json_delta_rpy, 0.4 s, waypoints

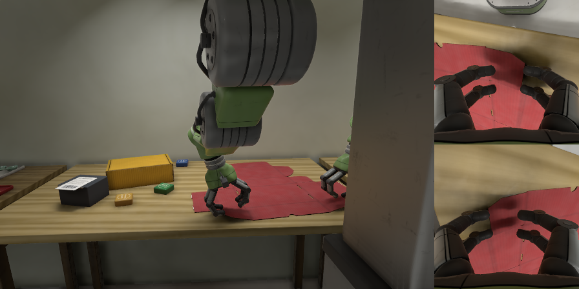R 461 -203 24, -2 31 -95, -3 95 31, 42, tips 18 -34 132, 18 24 129, -18 25 129, -18 -32 131. L 447 148 23, 1 -31 -95, -3 95 -31, 42, tips 18 33 131, 18 -25 129, -18 -25 129, -18 32 131. Base. Camera -296 272 402, 97 -11 -23, -11 -99 -3

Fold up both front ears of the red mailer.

{"right": {"position": {"x": -0.8, "y": 12.7, "z": 29.6}, "rotation": {"roll": 16.3, "pitch": 0.4, "yaw": 0.0}, "thumb": {"thumb_x": 0.0, "thumb_y": 3.8, "thumb_z": -0.9}, "index": {"index_x": 0.0, "index_y": 2.5, "index_z": 1.0}, "middle": {"middle_x": 0.0, "middle_y": 2.5, "middle_z": 1.0}, "ring": {"ring_x": 0.0, "ring_y": 2.6, "ring_z": -0.3}}, "left": {"position": {"x": 0.3, "y": -12.0, "z": 30.0}, "rotation": {"roll": -16.0, "pitch": -0.7, "yaw": 0.2}, "grip": 0.32, "thumb": {"thumb_x": 0.0, "thumb_y": -3.7, "thumb_z": -1.3}, "index": {"index_x": 0.0, "index_y": -2.4, "index_z": 1.0}, "middle": {"middle_x": 0.0, "middle_y": -2.4, "middle_z": 1.0}, "ring": {"ring_x": 0.0, "ring_y": -4.2, "ring_z": -0.8}}, "base": {"forward": -0.1, "left": 0.1, "turn_left": 0.0}}
